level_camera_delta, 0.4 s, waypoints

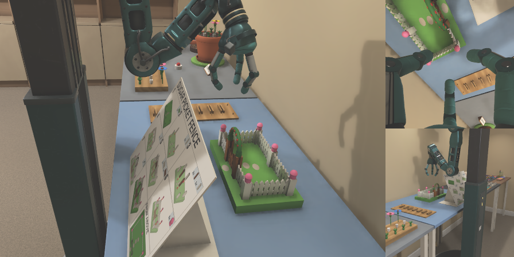R 127 303 758, 3 100 0, -65 2 76, 60, tips 0 -38 152, 33 19 153, -33 19 152. Base. Camera 559, 3 51 86, 100 -5 0

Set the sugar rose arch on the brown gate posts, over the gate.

R500500502500500501501t500500500i500500500m500501500 B500500500
